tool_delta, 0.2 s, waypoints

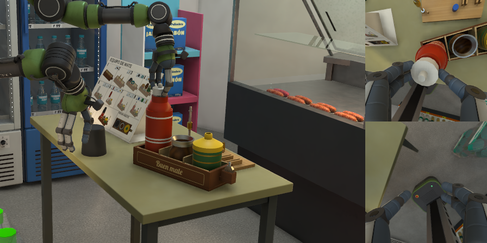R -258 474 1403, 0 100 0, -43 0 -90, 56, tips 0 -37 146, 12 36 147, -12 35 147. L -53 404 1768, -10 97 20, 46 22 -86, 41, tips 0 29 145, 12 -30 146, -12 -29 146. Base. Camera 666, 1 28 96, 100 -5 0

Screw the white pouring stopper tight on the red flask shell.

R500500500500500500499t500499500i500500501m500500500 L500500500500515565486t500472489i500525492m500524492 B499500500
